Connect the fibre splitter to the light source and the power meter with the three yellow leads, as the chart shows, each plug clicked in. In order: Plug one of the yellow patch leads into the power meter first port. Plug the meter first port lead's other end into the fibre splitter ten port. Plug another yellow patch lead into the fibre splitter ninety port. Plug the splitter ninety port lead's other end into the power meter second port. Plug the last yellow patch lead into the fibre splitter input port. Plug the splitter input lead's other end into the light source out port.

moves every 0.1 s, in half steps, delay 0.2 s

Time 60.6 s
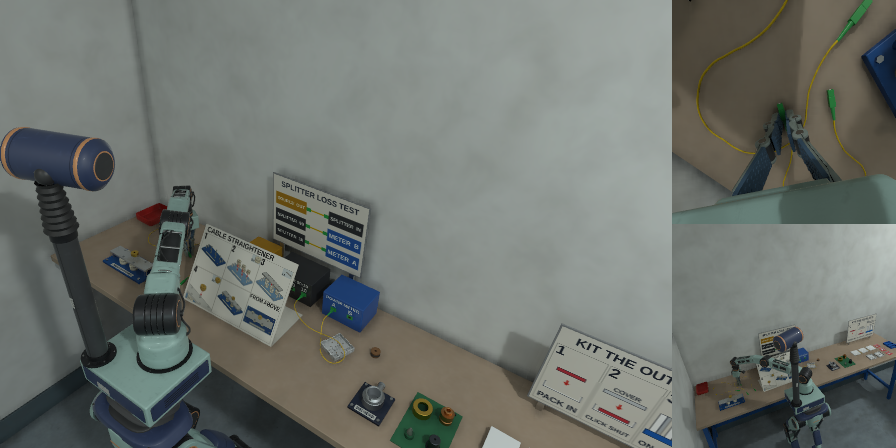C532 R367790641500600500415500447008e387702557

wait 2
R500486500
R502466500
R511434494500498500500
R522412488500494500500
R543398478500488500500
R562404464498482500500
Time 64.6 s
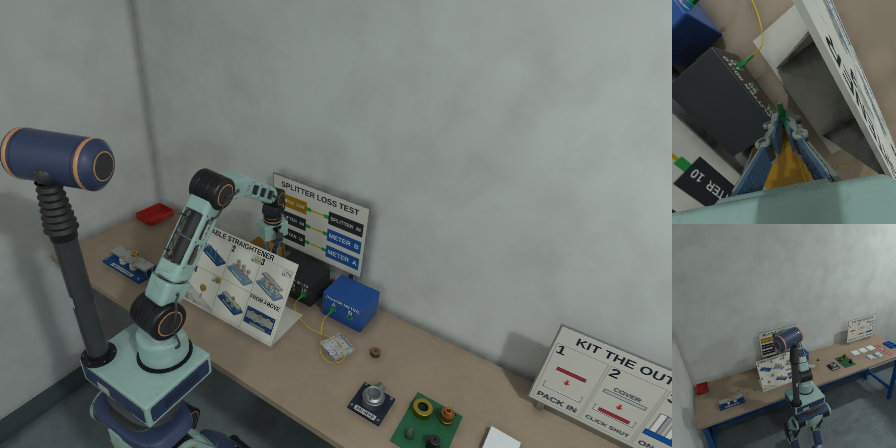C532 R464753583500600500425500434008e433642512

R517504493498448502500
R519504490498444502500
R517504493498440502500
R517504493498440502500
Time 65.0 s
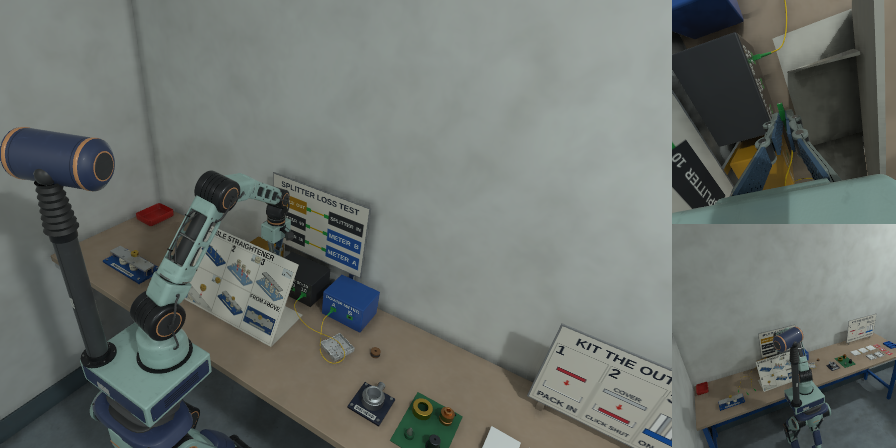C532 R467754581498600498455498411008e437644511

R517506491498440502500
R517508491501442504500
R517510491501442504500
R517510491499442504500
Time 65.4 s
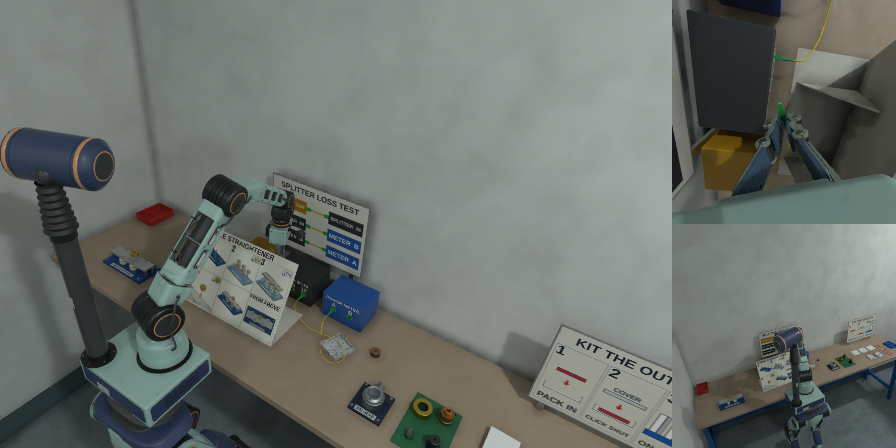C532 R471755580497600496499496400008e442646510

R515512491499440504500
R516514489501440504500
R514518489501442504500
R514524489501442504500
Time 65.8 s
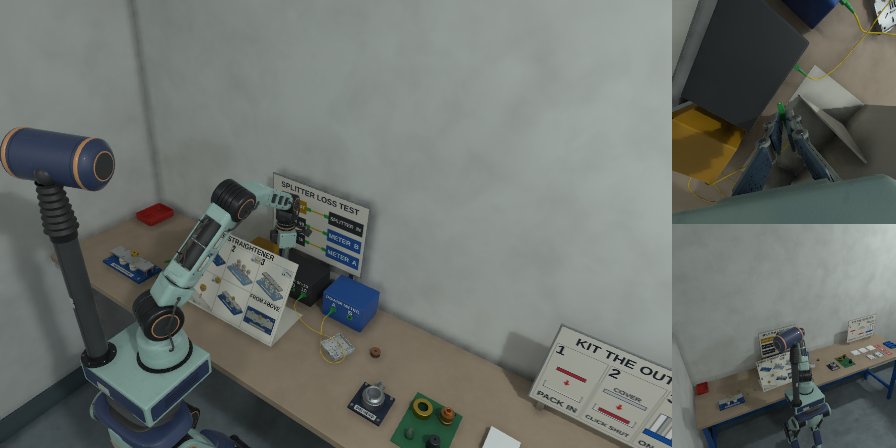C532 R474758578496600494543496410008e448649509

R516536489503442504500
R514546487503444504500
R510554490504458501500
R507556493507474497500
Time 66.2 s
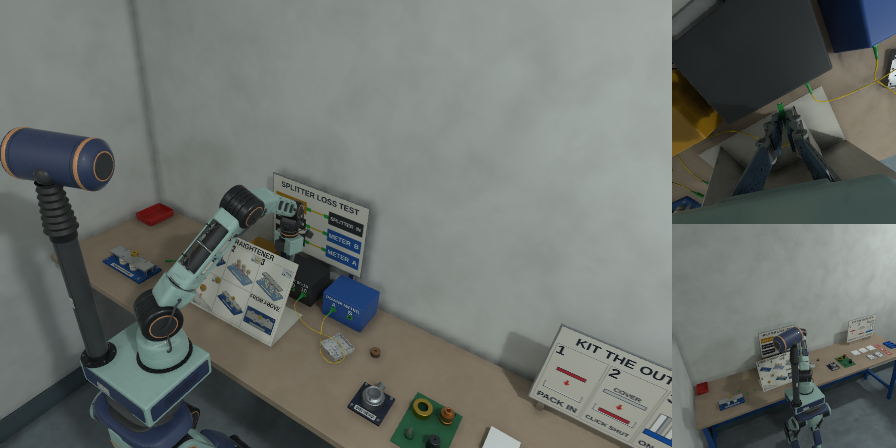C532 R477766575496600493577499436008e454653508

R505548495509486494500
R502538498507494495500
R500526500506498497500
R500516500504500497500
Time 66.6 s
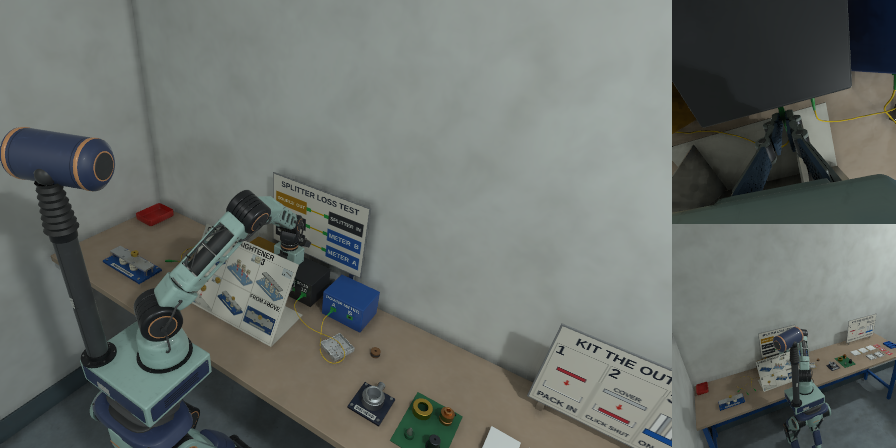C532 R478776574499600498585500447008e457655508

hold
hold
hold
hold
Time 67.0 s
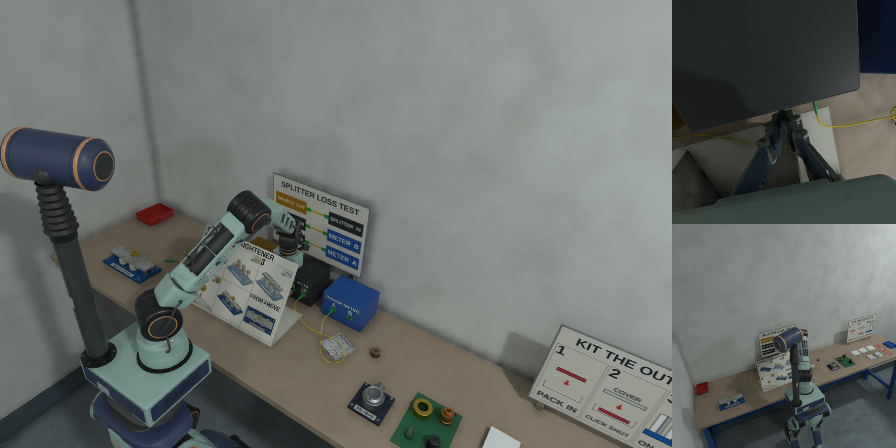C532 R478778574500600500585500447008e457655508

R501500504502500500500
R504502509504500499500
R507502513506500497500
R509502513
R506500509
